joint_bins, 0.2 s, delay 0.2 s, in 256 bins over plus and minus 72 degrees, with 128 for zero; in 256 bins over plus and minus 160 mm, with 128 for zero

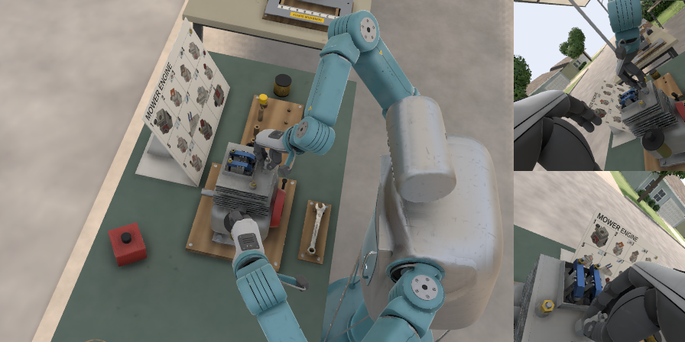R joints 153 14 -110 113 102 -91 125, 459 -77 1033, 0 0 -100, 79 -61 0, 3, tips 14 36 124, 22 55 125, 4 54 124. L joints 107 65 -55 105 123 -72 -20, 479 211 1128, 13 -32 -94, -35 87 -34, 82, tips 15 2 125, 21 -96 126, 4 -96 125. Torso joints 187. Base. Camera 459 779 2169, 1 -59 -81, -99 -14 9

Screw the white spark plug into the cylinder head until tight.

124 119 122 108 146 116 153 0 128 128 128 128 128 128 128 128 128 128 128 128 128 128 128 128 219 128 128 128 128 128 128 128 128 128 128 128 128 128
